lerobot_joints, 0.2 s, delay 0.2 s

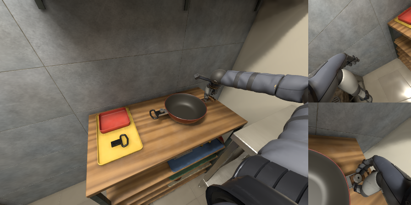R joints -28 102 14 92 64 -60 73, 497 -615 94, 0 0 -100, 59 -80 0, 31, tips 14 24 124, 24 70 125, 6 70 125, -10 41 65, -21 38 58. L joints -6 70 55 125 84 -107 19, 351 447 257, 0 0 -100, -100 0 0, 96, tips 15 12 123, 21 -106 124, 4 -106 125, -13 -107 122, -28 -104 102. Torso joints 666. Base. Head -27 39. Camera 126 -39 528, 69 -35 -63, -45 -89 0
{"right_j1.pos": -28.0, "right_j2.pos": 102.2, "right_j3.pos": 14.1, "right_j4.pos": 91.8, "right_j5.pos": 64.4, "right_j6.pos": -59.9, "right_j7.pos": 72.7, "right_grip.pos": 32, "right_thumb_x.pos": 14.4, "right_thumb_y.pos": 24.0, "right_thumb_z.pos": 124.1, "right_index_x.pos": 23.7, "right_index_y.pos": 69.9, "right_index_z.pos": 125.4, "right_middle_x.pos": 6.5, "right_middle_y.pos": 70.2, "right_middle_z.pos": 124.8, "right_ring_x.pos": -9.7, "right_ring_y.pos": 40.9, "right_ring_z.pos": 64.5, "right_little_x.pos": -21.2, "right_little_y.pos": 38.2, "right_little_z.pos": 58.3, "left_j1.pos": -5.7, "left_j2.pos": 69.9, "left_j3.pos": 55.4, "left_j4.pos": 125.4, "left_j5.pos": 84.1, "left_j6.pos": -107.2, "left_j7.pos": 19.1, "left_grip.pos": 100, "left_thumb_x.pos": 15.0, "left_thumb_y.pos": 12.0, "left_thumb_z.pos": 123.1, "left_index_x.pos": 21.1, "left_index_y.pos": -105.7, "left_index_z.pos": 124.2, "left_middle_x.pos": 4.0, "left_middle_y.pos": -106.2, "left_middle_z.pos": 125.3, "left_ring_x.pos": -12.6, "left_ring_y.pos": -106.9, "left_ring_z.pos": 121.5, "left_little_x.pos": -28.2, "left_little_y.pos": -104.4, "left_little_z.pos": 102.2, "t1.pos": 665.6, "forward.pos": 0.0, "left.pos": 0.0, "turn_left.pos": 0.0, "pan.pos": -26.9, "tilt.pos": 39.0}

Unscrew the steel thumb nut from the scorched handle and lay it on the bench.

{"right_j1.pos": -50.1, "right_j2.pos": 122.2, "right_j3.pos": 22.5, "right_j4.pos": 77.6, "right_j5.pos": 82.8, "right_j6.pos": -79.0, "right_j7.pos": 116.2, "right_grip.pos": 32, "right_thumb_x.pos": 14.5, "right_thumb_y.pos": 23.9, "right_thumb_z.pos": 124.2, "right_index_x.pos": 23.7, "right_index_y.pos": 70.2, "right_index_z.pos": 125.4, "right_middle_x.pos": 6.5, "right_middle_y.pos": 70.2, "right_middle_z.pos": 124.7, "right_ring_x.pos": -9.7, "right_ring_y.pos": 40.7, "right_ring_z.pos": 65.6, "right_little_x.pos": -21.3, "right_little_y.pos": 39.3, "right_little_z.pos": 59.5, "left_j1.pos": -5.6, "left_j2.pos": 70.0, "left_j3.pos": 55.5, "left_j4.pos": 125.4, "left_j5.pos": 84.2, "left_j6.pos": -107.3, "left_j7.pos": 19.2, "left_grip.pos": 100, "left_thumb_x.pos": 15.0, "left_thumb_y.pos": 12.0, "left_thumb_z.pos": 123.1, "left_index_x.pos": 21.1, "left_index_y.pos": -105.7, "left_index_z.pos": 124.2, "left_middle_x.pos": 4.0, "left_middle_y.pos": -106.2, "left_middle_z.pos": 125.3, "left_ring_x.pos": -12.6, "left_ring_y.pos": -106.9, "left_ring_z.pos": 121.5, "left_little_x.pos": -28.2, "left_little_y.pos": -104.4, "left_little_z.pos": 102.2, "t1.pos": 665.4, "forward.pos": 0.0, "left.pos": 0.0, "turn_left.pos": 0.0, "pan.pos": -26.9, "tilt.pos": 39.0}
